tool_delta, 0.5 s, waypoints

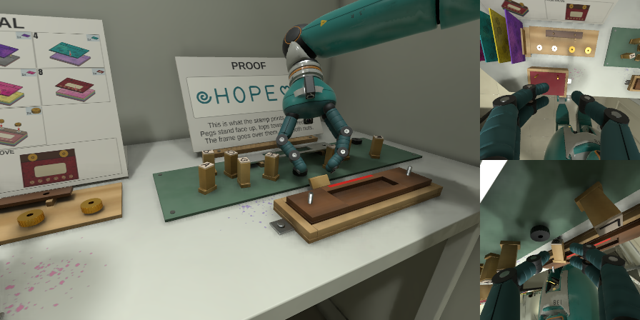R 123 149 352, 3 77 -64, 98 -15 -15, 30, tips 0 -24 145, 12 23 147, -12 23 147. L -265 -66 153, 0 100 0, 91 0 42, 34, tips 0 26 145, 12 -25 146, -12 -25 146. Base. Camera 990, 0 38 92, 100 0 0

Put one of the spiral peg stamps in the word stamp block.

R503500522500500500499t500500500i500499500m500500500 L500500500500500500501t500499500i500500500m500500500
